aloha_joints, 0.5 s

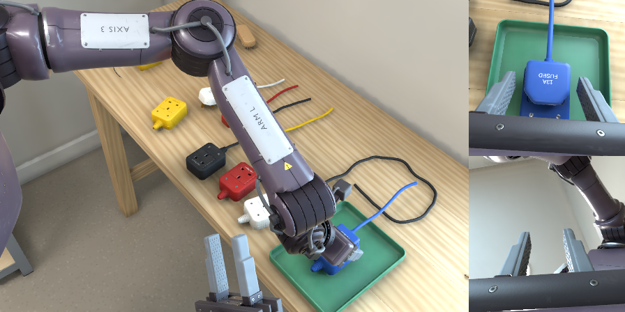R joints 37 26 -70 82 27 77 -146, 433 46 313, -26 67 70, -77 29 -57, 38. L joints 87 22 -120 74 -67 -34 12, 623 247 57, 45 46 -77, 71 -70 0, 72. Torso joints 759. Camera 484 -294 849, -8 68 -73, 99 12 0
[1.519, 0.378, -2.089, 1.292, -1.171, -0.597, 0.207, 0.65, 0.644, 0.462, -1.224, 1.427, 0.477, 1.351, -2.555, 0.34, 0.759]

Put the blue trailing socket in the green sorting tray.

[1.561, 0.391, -2.052, 1.375, -1.266, -0.602, 0.274, 0.65, 0.644, 0.463, -1.225, 1.428, 0.478, 1.351, -2.556, 0.34, 0.760]
